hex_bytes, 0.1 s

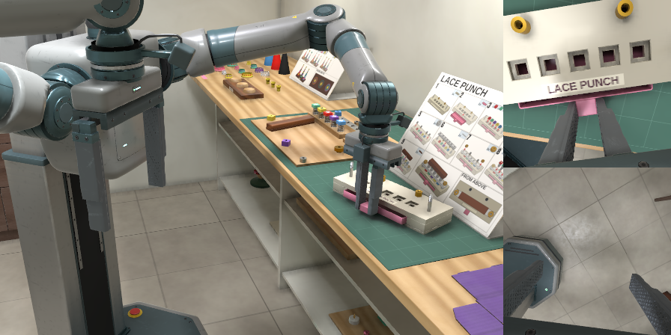R -162 311 633, 0 100 0, -35 0 -94, 128. L 268 557 1090, 0 100 -1, 59 0 -80, 27. Base. Camera 1382, 0 39 92, 100 0 0

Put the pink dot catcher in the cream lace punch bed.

80080080080080080000082A7FF7F5800800800FFB800800800
